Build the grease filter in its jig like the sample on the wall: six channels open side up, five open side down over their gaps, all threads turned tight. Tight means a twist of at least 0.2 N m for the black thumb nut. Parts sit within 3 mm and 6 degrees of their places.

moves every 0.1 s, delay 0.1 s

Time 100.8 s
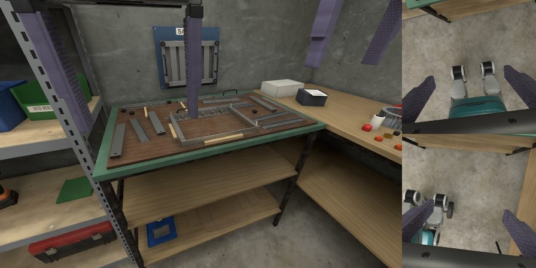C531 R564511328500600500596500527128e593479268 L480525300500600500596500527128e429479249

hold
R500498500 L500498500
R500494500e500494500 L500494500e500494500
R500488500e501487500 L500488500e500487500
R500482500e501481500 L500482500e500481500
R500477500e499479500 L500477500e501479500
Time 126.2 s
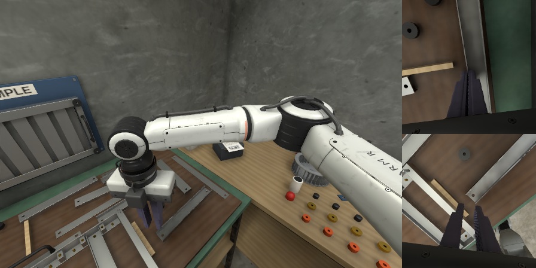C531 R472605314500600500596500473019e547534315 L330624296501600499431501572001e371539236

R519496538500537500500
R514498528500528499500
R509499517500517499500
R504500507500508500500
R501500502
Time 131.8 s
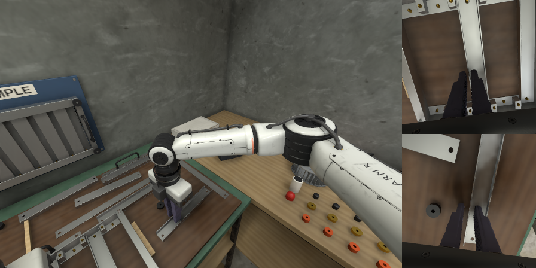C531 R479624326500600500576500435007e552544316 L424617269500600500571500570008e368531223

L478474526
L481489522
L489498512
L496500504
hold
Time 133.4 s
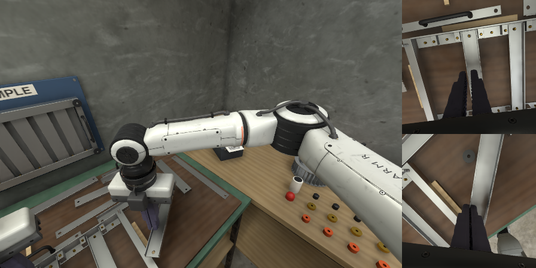C531 R466609307500600501599500511001e539537314 L416608279500600500571500570008e368528222

R478500468500461500500
R480500471500465500500
R485500479500474500500
R491500487500483500500
R496500494500492500500e496498498
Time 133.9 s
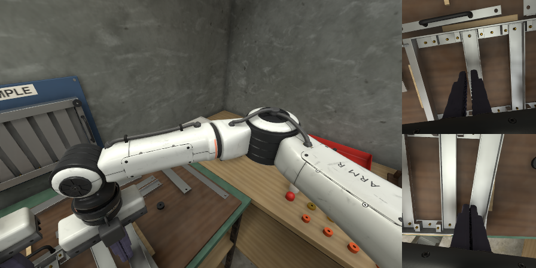C531 R455609293500600501574500567001e528538310 L416608279500600500571500570008e368528222

Re498497499
hold
hold
R500509500
R500519500
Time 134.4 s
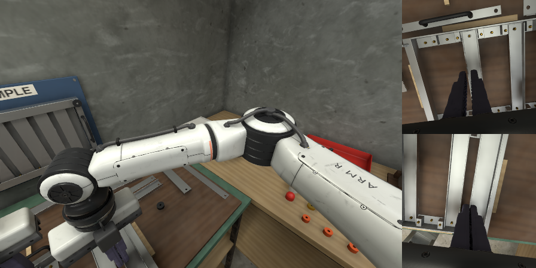C531 R455609292500600500571500570001e528537310 L416608279500600500571500570008e368528222

R500521500
R500518500500500501500
R500515500
R500512500
R500510499
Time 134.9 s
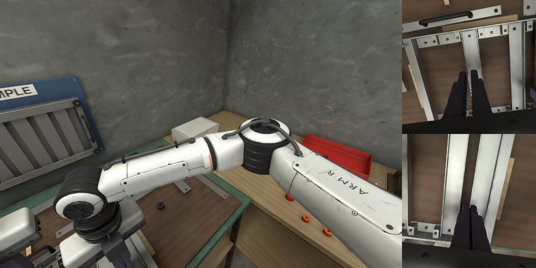C531 R455620291499600500571501570001e527544310 L416608279500600500571500570008e368528222

R500509500
R500507500
R500505500
hold
hold
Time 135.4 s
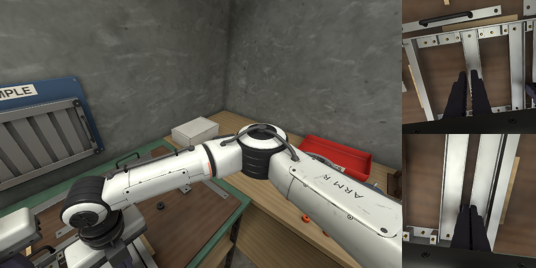C531 R455624291499600500571500570001e527546310 L416608279500600500571500570008e368528222

R500500500500500500510 L503500507500505500511
R500500500500500500508 L507499517500510500500
L512499532500518500500
R500500501 L517498544500526500500
L520498551500531500500
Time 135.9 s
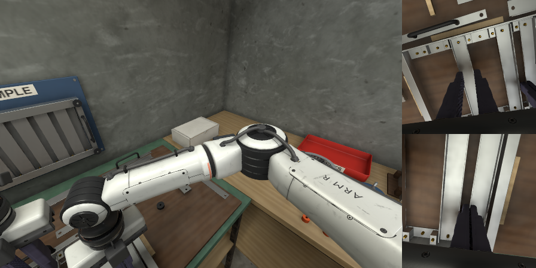C531 R455624291499600500571500570006e527546310 L418608287500600500581500558019e371526231

L521498554500533500500
L523498554500531500500e531498547
R500498500e499496500 L527497552501527500500e534500544
R500489500 L533497547502519500500e536501540
R502478500 L539498542501512500500e539503537
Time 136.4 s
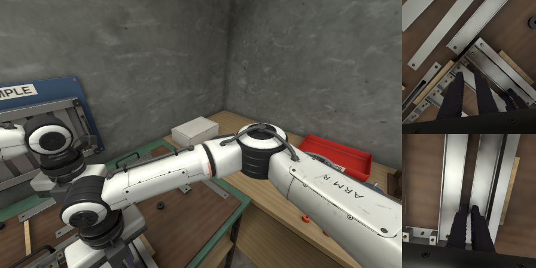C531 R455623291499600500571500570008e527543310 L433606318500600499600500501019e391525262

R511467504 L543497539501506500500e544504536
R522463509 L546497537501502500500e547504532
R535474516 L545497535501501500500e548505527
R547489520 L541498532501501500500e547506521
R554498523 L530499524501501500500
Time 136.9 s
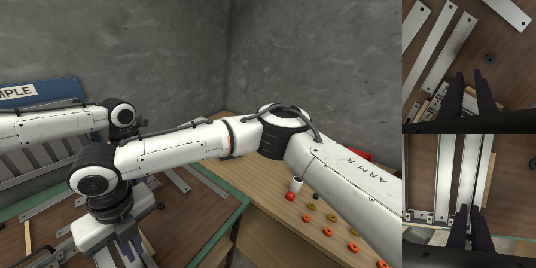C531 R464608296499600501571500570008e537536313 L455605336500600499600500492019e412528276

R556500523 L518499515
R555500523 L507499507
R555500524e557497496
R555500524
R556500523
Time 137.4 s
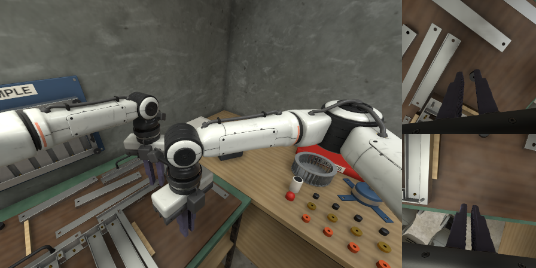C531 R497607309498600500571501570008e576535314 L464604343500600499600500491019e424529281

R556500524
R555500524
R555500523e545500477
R555500523
R555500524
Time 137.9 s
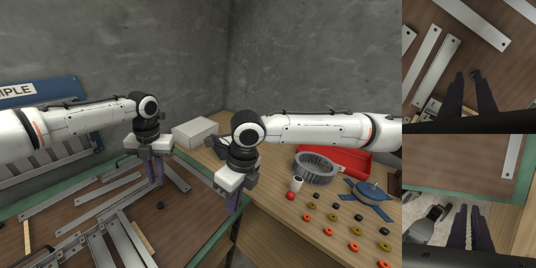C531 R528607322498600500571501570008e604537302 L464604343500600499600500491019e424529281

R555501524
R553500523
R548500521
R536500515
R522500509
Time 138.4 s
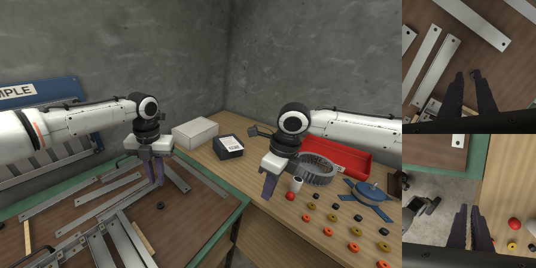C531 R556607334498600500571501570008e618540289 L464604343500600499600500491019e424530281

R510500505
hold
hold
hold
hold
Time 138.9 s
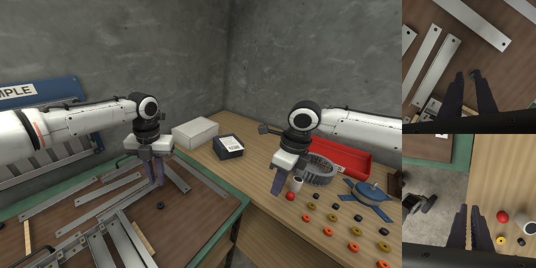C531 R560607336499600500571501570008e619540288 L464604343500600499600500492019e424530281

hold
B500500504
B500500513
B500500522
B500500531
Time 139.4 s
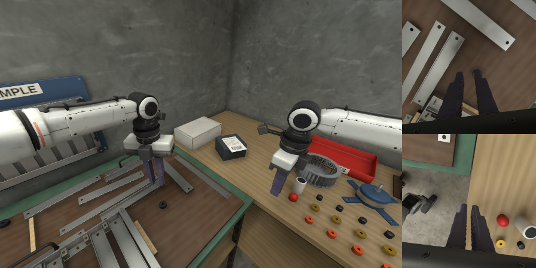C531 R560607336499600500571500570008e619540288 L464604343500600499600500491019e424530281

R499500500 B500500539
L499500500 B500500547
R499500500500499500500 B500500554
B500500561
B500500566
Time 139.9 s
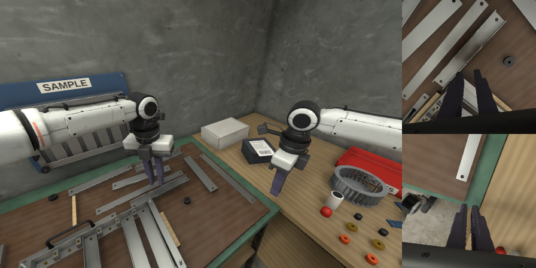C531 R559607336499600500571501571008e618540288 L464604343500600499600500492019e423530280

B500500571
L499500499 B500500575
R499500501 B500500578
B500500580
B500500580
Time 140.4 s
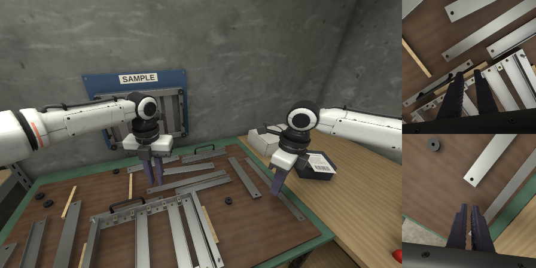C531 R559607336499600500571501571008e621540285 L463604343500600499600500491019e425529283

B500500580
B500500579
B500500577
B500500574
B500500570
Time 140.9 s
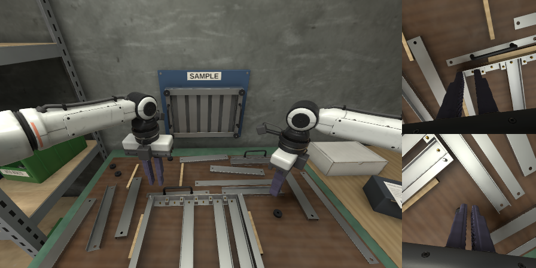C531 R559607336499600500571501571008e618540289 L463604343500600499600500492019e423529280

B500500564
R501499499 L501500500 B500500558
B500500552
B500500544
B500500536
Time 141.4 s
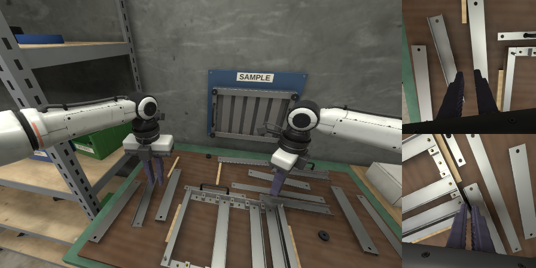C531 R560607336499600500571500571008e619540288 L464604343500600499600500492019e423530280

B500500528
R501501500 L501500501 B500500519
B500500510
R502500500500501500500 L502500500
hold
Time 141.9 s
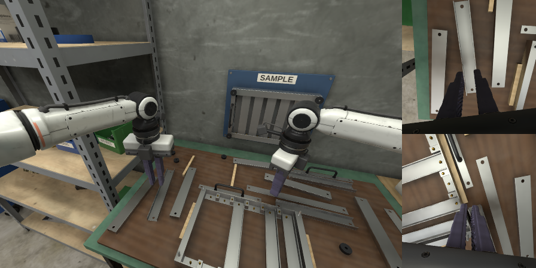C531 R560607336499600500571500571008e619540288 L464604343500600499600500492019e424530281

R500500500
hold
hold
hold
R507500502500498500511
R517499505500496500500
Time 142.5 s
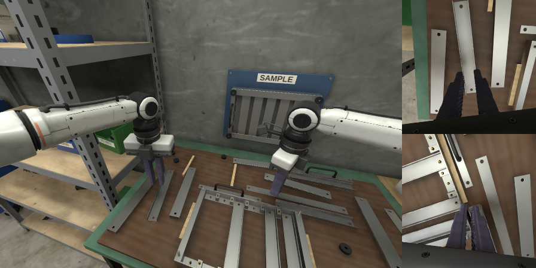C531 R561607336499600500570500571008e619540288 L464604343500600499600500492019e424530281

R532498510500494500500
R544498513500491500500
R551497516500489500500
R555497517500489499500
R556497517500488499500
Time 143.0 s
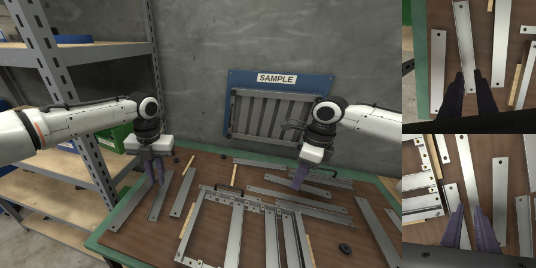C531 R585606343499600500558501582019e625541280 L464604343500600499600500491019e424530281

R556497517500488499500
R556497517501488499500
R555497517501488499500
R553497516501489499500
R548497515501489499500e495496506
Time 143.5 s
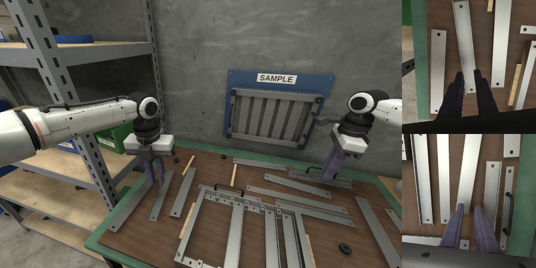C531 R615604352499600500538501592019e626541278 L464604343500600499600500491019e424530281

R535498512500492499500e494496508
R521499508501495499500e496497506
R509500504
R503499502
R500499501500500499500
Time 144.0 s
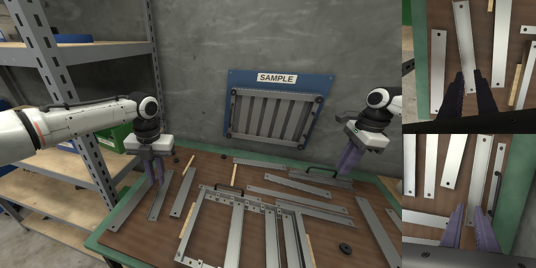C531 R626604355500600500530500595019e624540280 L464604343500600499600500492019e424530281

hold
R499501500
R499506500
R498513500
R496523500
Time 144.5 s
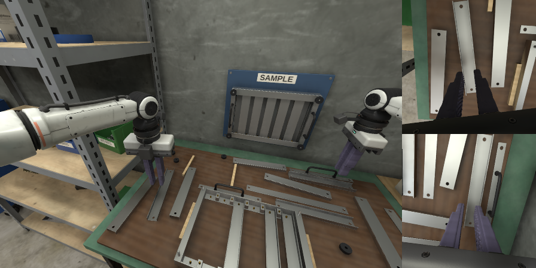C531 R626605356500600500530500595019e624540280 L464604343500600499600500492019e424530281

R495532500
R496532500
R497527500
R498520500
R500514500
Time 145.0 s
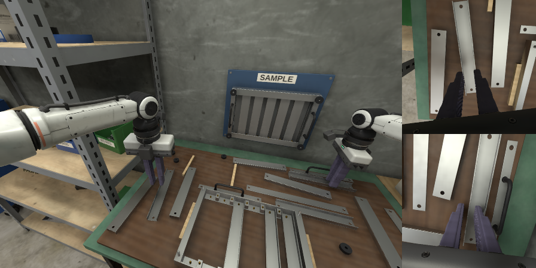C531 R624621356500600500530500595019e624544281 L464604343500600499600500491019e424530281

R500508500
R500505500
hold
hold
R500500500500500500481
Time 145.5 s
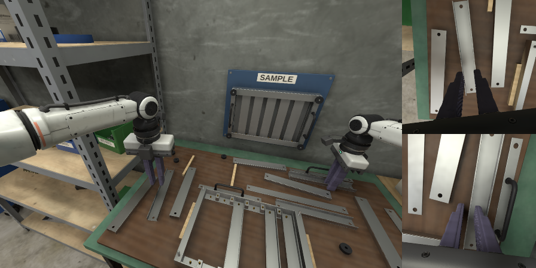C531 R624624355500600500530500595019e624544281 L464604343500600499600500492019e424530281

hold
hold
hold
hold
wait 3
R499488500500499500500
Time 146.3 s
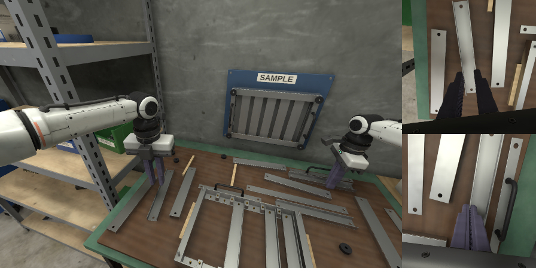C531 R624624355500600500530500595001e624544281 L464604343500600499600500492019e424530281

R496475499500498500500
R486466493500493500500
R475465486500486500500
R461477479500478500500
R451491474500473500500
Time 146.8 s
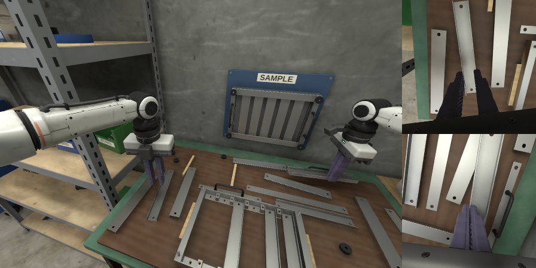C531 R616610351501600501515499599001e626542278 L464604343500600499600500492019e424530281

R446499472499470500500
R445501471499470501500
R445501471499470501500
R445500471499469501500e497498505
R444500471499469501500e495496510
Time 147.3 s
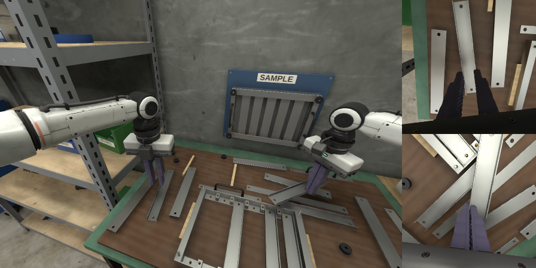C531 R583609335501600501454500589001e628542274 L464604343500600499600500492019e424530281

R444501471499470501500e492497515 Le500500500
R445501471499470501500e487498520
R446500471499470501500
R447500472499471501500
R451500474499474501500
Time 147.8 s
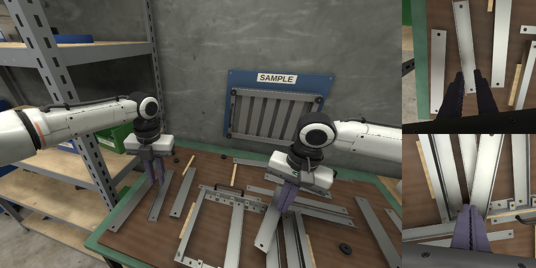C531 R554609319501600501413500550001e621541286 L464604343500600499600500491019e424530281

R464500481500480501500
R478500488500488501500
R490500494499495501500
R497500498499498500500
hold
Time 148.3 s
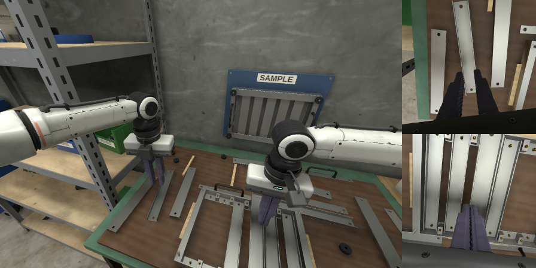C531 R542609313500600500405500531001e615541293 L464604343500600499600500491019e424530281

hold
R500510501500501501500
R500519501
R500521500
R500518500e500501501
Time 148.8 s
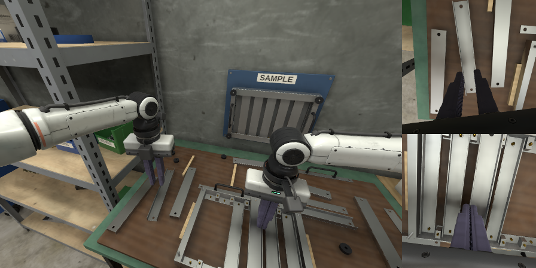C531 R542614313500600500405500531001e615542293 L464604343500600499600500492019e424530281

R500515500e500500500
R500512501e500504500
R500511500
R500510500
R500507500
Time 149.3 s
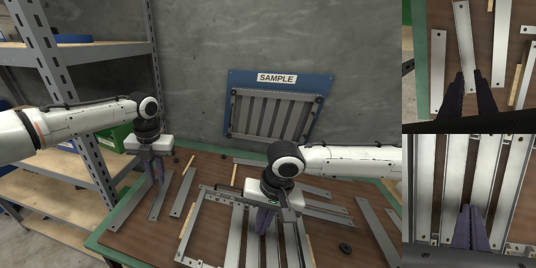C531 R542622313500600500405500531001e614544293 L464604343500600499600500492019e424530281

R500504500
hold
R500501500
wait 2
R500501500500500500510 L502506500
R500501500500500500508 L504513501500501500500
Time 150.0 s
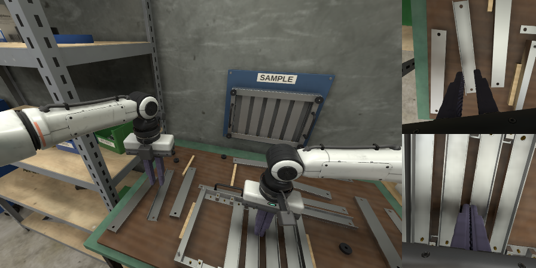C531 R542623313500600500405500531001e614545293 L464604343500600500600500492019e424530281

L506523501
L507531501500502500500
L506532501
L505527501501501500500
L503520501
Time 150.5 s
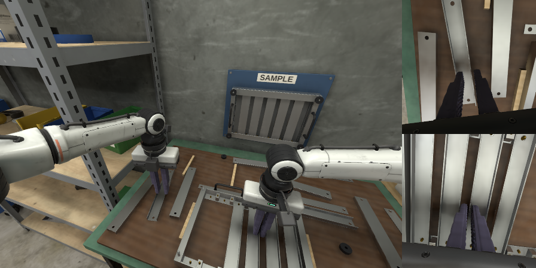C531 R542623313500600500405500531008e614545293 L467617344500600499599500489019e427537282

R500499500 L501514500
R500490500 L500509500
R500478500500501500500e501496499 L500505500500500500481e501499500
R502467501500507500500e503488497 L500502500e501497499
R505463501500515500500
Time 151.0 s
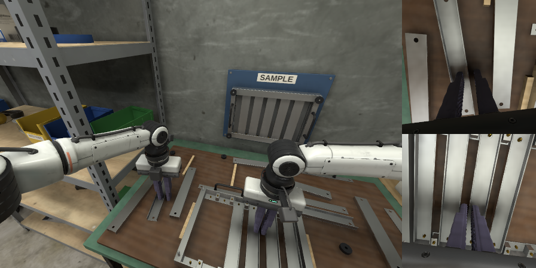C531 R542619313500600500405500531008e615544293 L468624344500600500599500489019e428541282

R508473502500526500500
R510488503500534500500
R511496504500539500500
R512499504499540500500
R512499505499541500500
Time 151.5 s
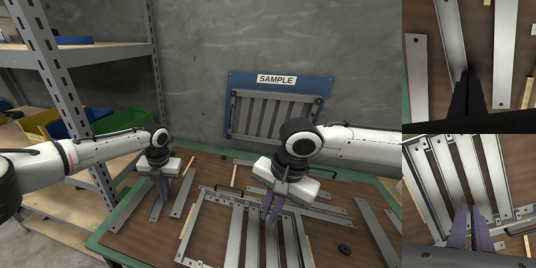C531 R547608315500600501433499574008e618541289 L468625344500600500599500489001e428541283

R512499505500541500500
R511499504500539500500
R511500503500535500500
R508500503500526500500
R505500502500516499500
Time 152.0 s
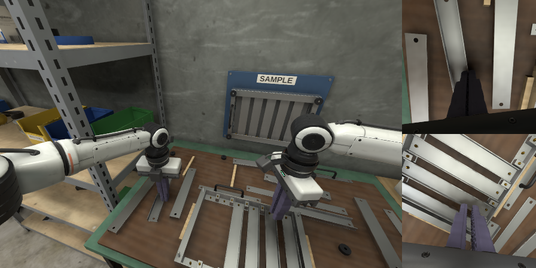C531 R553608317500600500501500600008e621542285 L468625344500600500599500489001e428541283

R502500501500508499500
hold
hold
R501500500500505500511e501496499 L500490500e500500499
R504499501500512500500 L502478498e498486499
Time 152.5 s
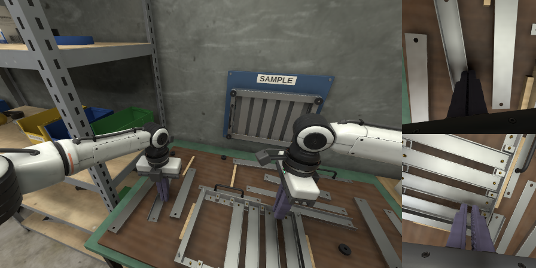C531 R554608318500600501517499599008e622542284 L468625344500600500599500489001e428541283

R507498502500523500500 L509467492501501500500e495478498
R510499503500533500500 L519463483500503500500e495476496
R511499504500538500500 L530475473500505500500e499479497
R512499504500540500500 L538490465500506500500
R512499504500541500500 L542498461499507500500
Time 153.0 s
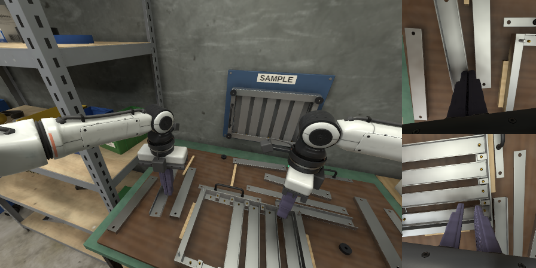C531 R559606319501600500560499580019e624540282 L476610337500600501599500485001e426531281

R512499504500541500500 L543499461499507499500
R512499504500541500500 L541500462500507499500e515493502
R512499504500542500500 L537501466500506500500e517492501
R512499504500542500500 L528500475499504500500
R512499505500541500500 L517500485499503500500
